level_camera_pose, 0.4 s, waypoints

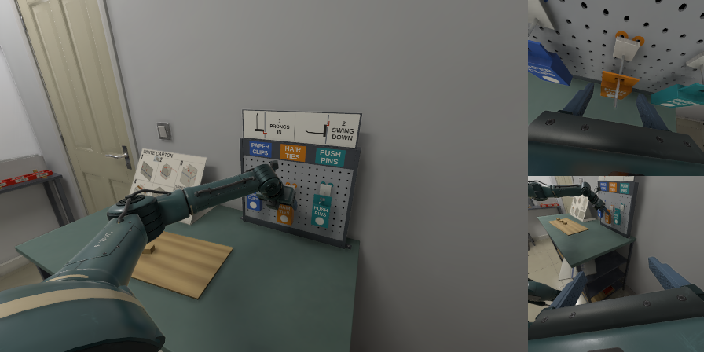R 454 279 -2, -37 28 88, 86 -26 45, 110. L 66 355 658, 31 71 64, 91 -1 -43, 75. Base. Head 39 21. Camera 529, 0 36 93, 100 0 0
R613570250463528588586474545110 L517589414531571564591499457075 B500500500 E500500

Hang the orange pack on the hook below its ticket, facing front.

R613570249 L509578398530571563591499458075
